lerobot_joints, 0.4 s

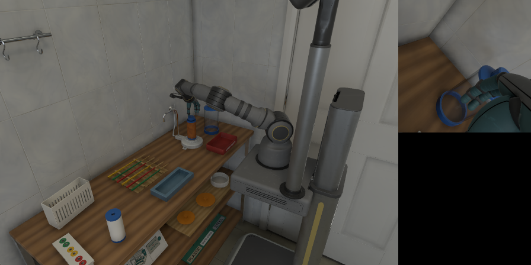R joints -28 63 -66 70 21 61 69, 576 -167 170, 0 0 -100, 1 -100 0, 54, tips 20 10 105, 18 76 105, 4 77 105. Torso joints 570. Base. Camera -167 954 783, 47 -74 -48, -85 -52 -2
{"j1.pos": -27.5, "j2.pos": 62.9, "j3.pos": -65.5, "j4.pos": 69.7, "j5.pos": 20.8, "j6.pos": 61.3, "j7.pos": 68.7, "grip.pos": 67, "thumb_x.pos": 19.7, "thumb_y.pos": 10.0, "thumb_z.pos": 104.7, "index_x.pos": 17.8, "index_y.pos": 76.5, "index_z.pos": 105.3, "middle_x.pos": 3.7, "middle_y.pos": 76.5, "middle_z.pos": 105.0, "t1.pos": 569.7, "forward.pos": 0.0, "left.pos": 0.0, "turn_left.pos": 0.0}

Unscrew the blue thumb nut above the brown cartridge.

{"j1.pos": -35.3, "j2.pos": 61.0, "j3.pos": -66.8, "j4.pos": 76.1, "j5.pos": 19.6, "j6.pos": 61.1, "j7.pos": 71.6, "grip.pos": 57, "thumb_x.pos": 12.7, "thumb_y.pos": 11.0, "thumb_z.pos": 104.7, "index_x.pos": 17.8, "index_y.pos": 69.0, "index_z.pos": 105.3, "middle_x.pos": 3.8, "middle_y.pos": 69.1, "middle_z.pos": 105.0, "t1.pos": 569.6, "forward.pos": -0.1, "left.pos": 0.0, "turn_left.pos": 0.0}
